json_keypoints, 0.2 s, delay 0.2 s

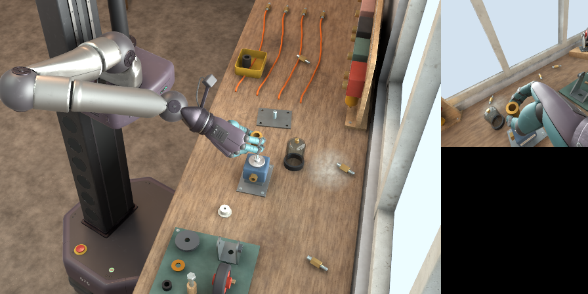R 526 9 157, 30 75 -59, 93 -38 0, 21, tips 15 29 124, 23 63 125, 7 66 125, -10 43 56, -22 42 51. Base. Camera 1037 -911 1179, -39 58 -71, 82 57 1
{"arm": {"points": [489.2, -81.1, 226.9, 506.8, 16.7, 156.6, 544.4, 1.4, 156.5], "thumb": [14.8, 28.9, 123.6], "index": [23.4, 63.5, 124.8], "middle": [6.5, 65.5, 125.4], "ring": [-9.8, 42.9, 55.7], "little": [-21.8, 41.7, 51.1]}, "base": [0.0, 0.0, 0.000]}

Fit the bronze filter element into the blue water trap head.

{"arm": {"points": [493.0, -73.7, 228.2, 514.8, 15.4, 149.9, 538.3, 5.9, 149.6], "thumb": [17.9, 53.9, 114.6], "index": [21.5, 51.6, 120.9], "middle": [5.8, 50.5, 119.4], "ring": [-9.9, 43.1, 55.3], "little": [-21.3, 41.2, 51.8]}, "base": [0.1, 0.0, 0.000]}
